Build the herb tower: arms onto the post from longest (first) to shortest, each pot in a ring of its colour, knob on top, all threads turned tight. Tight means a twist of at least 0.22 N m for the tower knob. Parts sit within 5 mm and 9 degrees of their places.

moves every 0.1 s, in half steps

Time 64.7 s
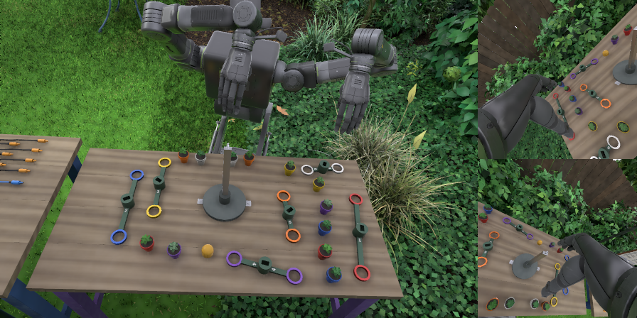C548 R509638436500600500477500403096t515488623i521606624m504606625r487607622l472604602e442609489 L587646432500600500523500597096t515512623i521394624m504394625r487393622l472396602e640637504

R499498503 L498498501
L499498498500498500500
L503506487497494504500
R496498502 L510516468497484511500e508526485
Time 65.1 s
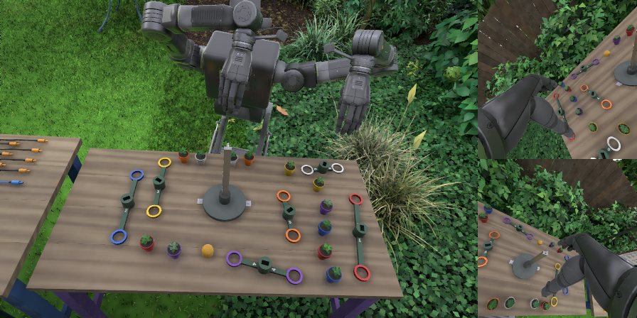C548 R509637436500600500477501403096t515488623i521606624m504606625r487607622l472604602e443609489 L588647431498600500521501598096t515512623i521394624m504394625r487393622l472396602e640637504

L519534445496474518500e511544474
L529550422494462523500e512558467
L539568406492452529500e514574466
L551586395489442535500e513588469
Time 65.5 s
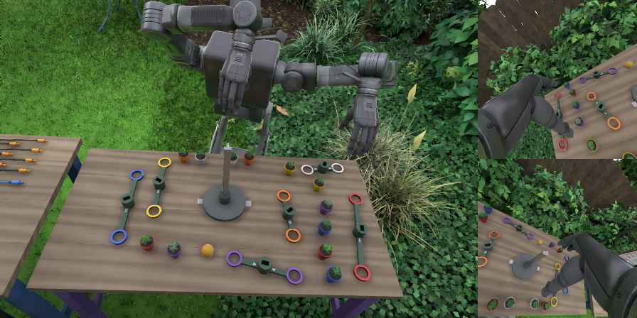C548 R509638436500600501477501403096t515488623i521606624m504606625r487607622l472604602e442609489 L594657415483598493494506600096t515512623i521394624m504394625r487393622l472396602e642647499

L561604392488436538500e513604473
L569620399486434539500
L580634411486430539500
L587642428484432535500e502622508
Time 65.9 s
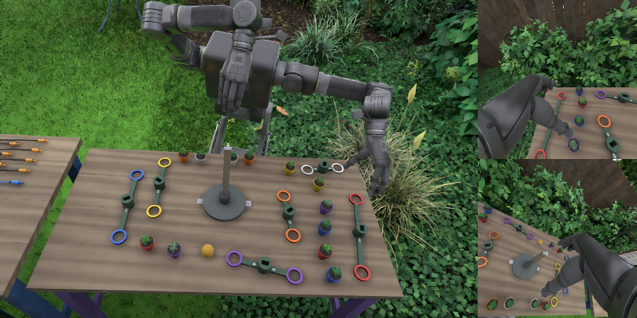C548 R509638436500600501477501403096t515488623i521606624m504606625r487607622l472604602e442609489 L607681395466590474451506587096t515512623i521394624m504394625r487393622l472396602e644667495

L586644449484434531500e497616520
L584638470484440526500e495604534
L577626487487446523500e491592536
L568612501489456517500e491576539
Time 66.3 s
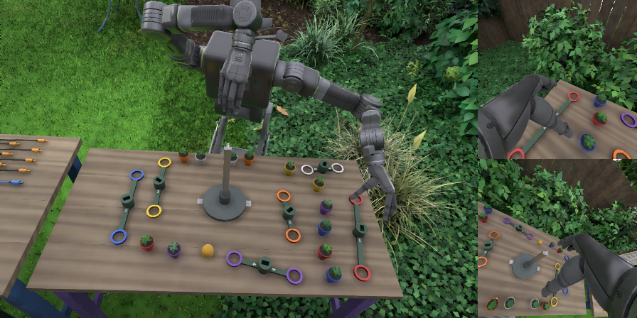C548 R509638436500600501477501403096t515488623i521606624m504606625r487607622l472604602e442609489 L623706389465581453421502562096t515512623i521394624m504394625r487393622l472396602e643686500

L554590508490464512500e491560534
L538564512493476508500e492542529
L521536510496486505500e496524518
L507512505496494502500e499506507
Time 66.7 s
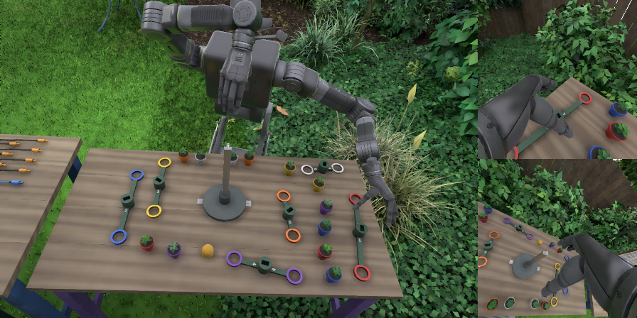C548 R509638436500600501477501403096t515488623i521606624m504606625r487607622l472604602e442609489 L630718390468577444413500550096t515512623i521394624m504394625r487393622l472396602e642695505

Le499504503
hold
hold
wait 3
L497494504
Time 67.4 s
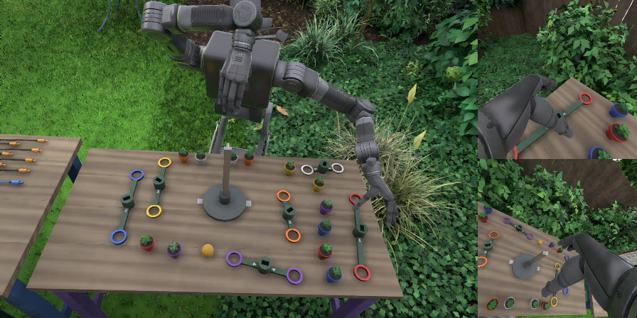C548 R509638436500600501477501403096t515488623i521606624m504606625r487607622l472604602e442609489 L630718390468576444413500549096t515512623i521394624m504394625r487393622l472396602e642696505

hold
hold
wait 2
Lr500502500
Li501500500m501500500r500520501l501508504
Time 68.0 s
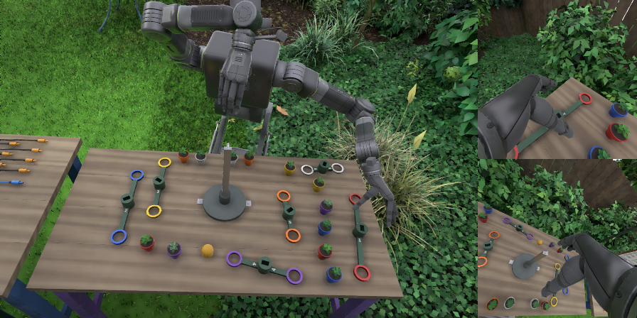C548 R509638436500600501477501403096t515488623i521606624m504606625r487607622l472604602e442609489 L630718390468576444413500549096t515512623i521394624m504394625r487395622l472396602e642696506

Li502500500r501551487l503537506
Li502500500m502500500r502561457l507560486
Lr502539448l506551460
Lr502513465l507523456
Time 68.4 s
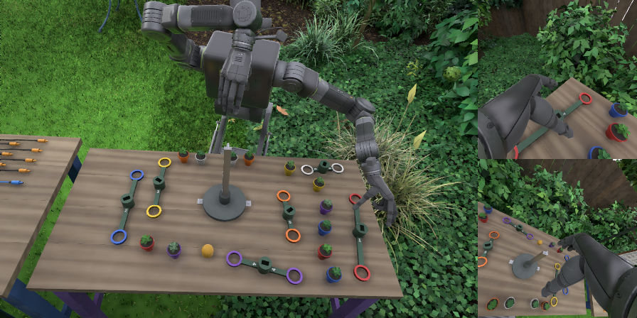C548 R509638436500600501477501403096t515488623i521606624m504606625r487607622l472604602e442609489 L630718390468576444413500549096t515512623i523394624m506394625r490460575l480461578e642696506

Lr501501488l501503473
Lr500500498l500500490
R496500502 L499498503500498500500t500498501i500506501m500503500r500499496l500500496
R484512499499500498500 L497510504500492500500t500492501i500511501m500508500
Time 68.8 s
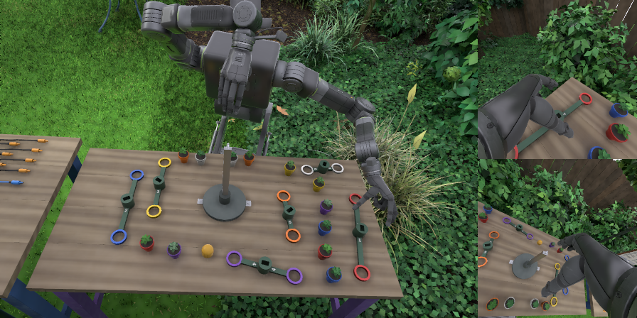C548 R509638436500600500477501403096t515488623i521606624m504606625r487607622l472604602e442609489 L630718391469577444412500548096t515511623i523399625m506396625r490460567l479461560e642696506

R466526495498500496500 L496528502500484500500t500489501i500514500m500512500
R443544489498502492500 L496546502500476500500t500487501i501512500m500512500
R426554484497502490500 L496556502500472500500t500488500i501510500m500512500e491516487
R415566483498502488500 L495554503500480500500t500489500i500506500m500511500
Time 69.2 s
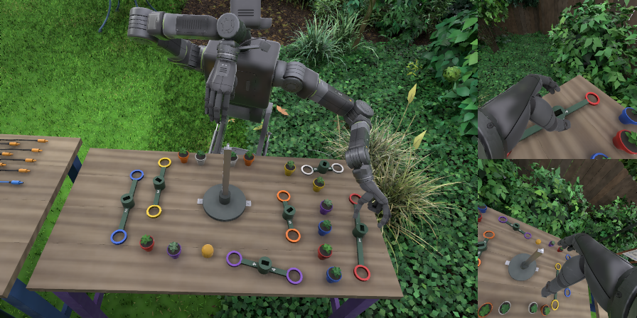C548 R498647433505600499476500403096t515488623i521606624m504606625r487607622l472604602e431613489 L630727390478577440406500534066t515495625i524415625m506412625r490459566l479461560e640699504

R410570483497502486500 L496546502t500496500m500505500
R408574482496504484500 L499530503m500501500
R410572483494504485500 Lt500494500i500504500m500502500r500500499l500500499
R410572483494504485500 Lt500499500i500501500m500502500r500501500l500499500
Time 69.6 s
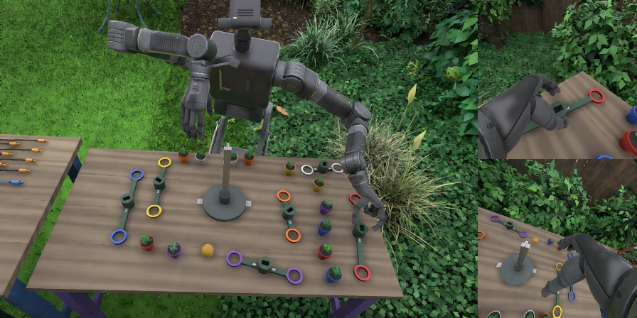C548 R481661429515599496474500403096t515488623i521606624m504606625r487607622l472604602e412624491 L630733391479577439406500533057t515489625i524418625m506416625r490460566l479461559e639702504

R408572482496502484500 Lt500495500i500502500m500504500
R408572482496502484500 Lt500501500i500498500m501500500l500500501
R408574482494504485500e428566544 Lm500499500
R408574482494504485500 Lr500499500
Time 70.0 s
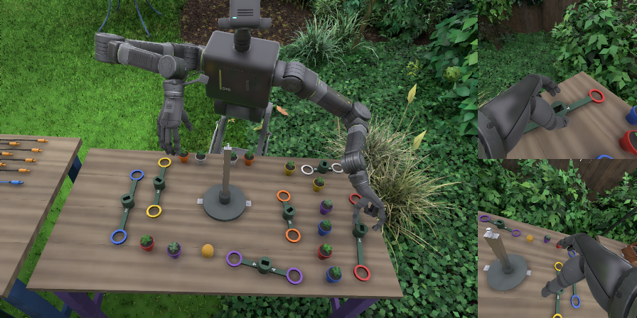C548 R464675425525596493472500404096t515488623i521606624m504606625r487607622l472604602e396638497 L630732391479577439406500533057t515489625i524417625m506417625r490460566l479461560e639701504

R409570481494504485500
R408574482496504484500
R409574481494504485500
R408574482494502485500
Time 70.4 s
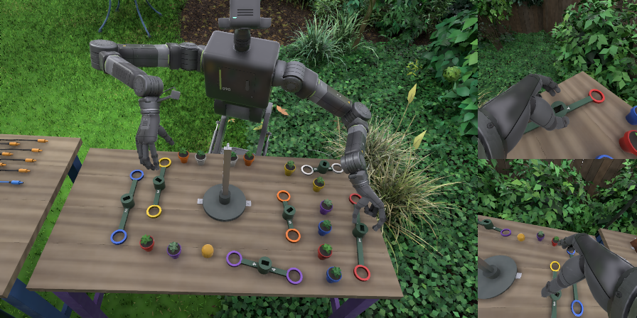C548 R448690421535593489470500405096t515488623i521606624m504606625r487607622l472604602e385651507 L630733391479577439406500533058t515490625i524417625m506417625r490460566l479461560e639701504

R409572481494502485500
R408574482494504485500
R409574481494504485500
R409574481494504485500e484536535
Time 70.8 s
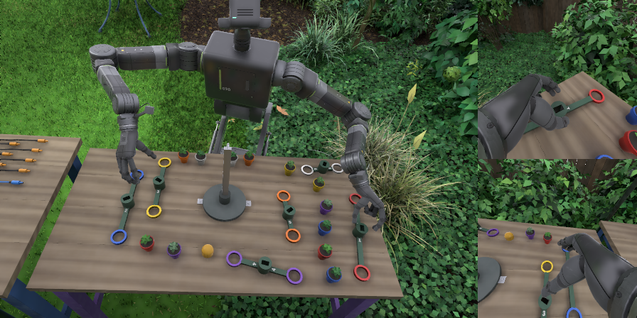C548 R431704417544589486469500405096t515488623i521606624m504606625r487607622l472604602e380662516 L630732391479577439406500533058t515490625i524417625m506417625r490460566l479461560e639701504

R409572481495504487500
R415568483495504489500
R423560486495502491500
R443546489
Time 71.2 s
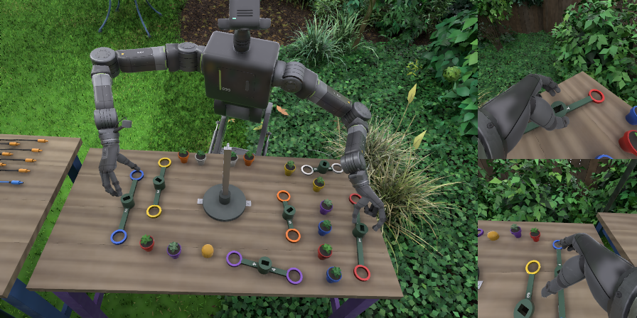C548 R415717413550585483467500406096t515488623i521606624m504606625r487607622l472604602e378668520 L630732391479577439406500533058t515490625i524417625m506417625r490460566l479461560e639702504

R458532492
R478518496
hold
hold
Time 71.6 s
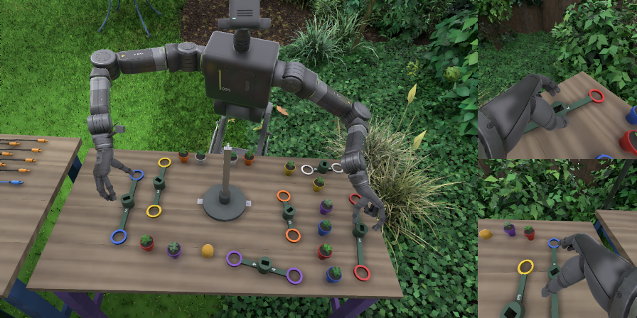C548 R411720412550585483467500406096t515488623i521606624m504606625r487607622l472604602e378670520 L630732391479577439406500533058t515490625i524417625m506417625r490460566l479461560e639702504

hold
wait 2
R499494503
hold
hold
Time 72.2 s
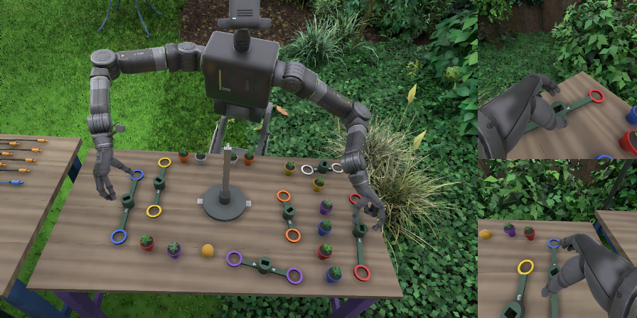C548 R411720412550585483467500406096t515488623i521606624m504606625r487607622l472604602e378670520 L630732391479577439406500533058t515490625i524417625m506417625r490460566l479461560e639702504

hold
L501518502t500498500i500503500m500502500
L501538502t500495500m500503500r500500499l500500499
L501546502t500498500m500502500r499500500
L499536503t500494499i500503500m500503499r500500499e493514504
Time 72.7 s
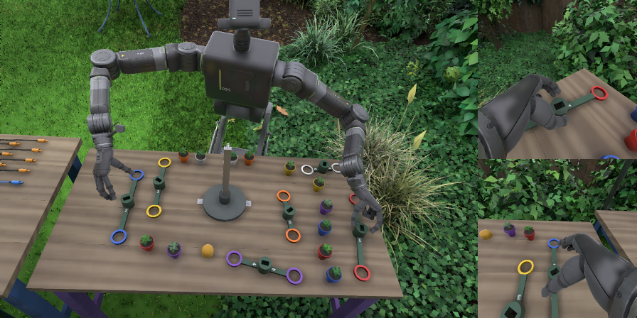C548 R411720412550585483467500406096t515488623i521606624m504606625r487607622l472604602e378670520 L630738391479577440406500533052t515487625i524419625m506419625r490460566l479461559e638705504

L499520503t500501500i500500501m501500500r500500501
Li500499500
L501500502499500498500i500499500m500499500
hold
